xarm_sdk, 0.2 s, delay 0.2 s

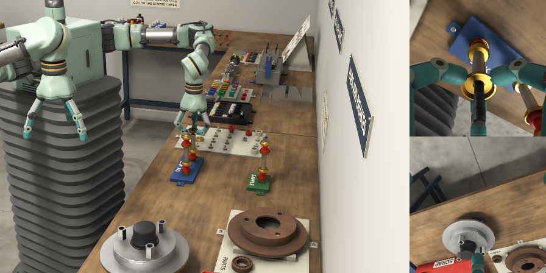R 383 -369 284, 0 0 -100, 55 84 0, 142, tips 0 -82 147, 71 41 147, -71 41 147. L 488 132 114, 0 0 -100, 100 -9 0, 28, tips 0 22 131, 19 -9 132, -19 -10 131. Base. Camera 1246 -1190 776, -43 81 -40, 87 49 3
right.set_servo_cartesian([382.8, -369.2, 283.5, 179.9, 0.2, 147.0])
right.set_gripper_position(850)
right.move_thumb(0.0, -81.8, 146.7)
right.move_index(70.7, 40.8, 146.7)
right.move_middle(-70.7, 40.8, 146.7)
left.set_servo_cartesian([487.9, 132.2, 113.7, 180.0, 0.2, 85.0])
left.set_gripper_position(166)
left.move_thumb(0.0, 22.4, 131.1)
left.move_index(19.2, -9.2, 131.6)
left.move_middle(-19.4, -10.1, 130.8)
base.move(0.0, 0.0, 0.0)

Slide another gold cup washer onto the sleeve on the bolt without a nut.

right.set_servo_cartesian([382.6, -369.2, 283.6, 179.9, 0.2, 147.0])
left.set_servo_cartesian([488.5, 132.6, 106.2, 179.9, 0.2, 85.0])
left.set_gripper_position(76)
left.move_thumb(0.0, 16.4, 127.6)
left.move_index(11.7, -4.2, 127.1)
left.move_middle(-11.9, -5.1, 126.3)
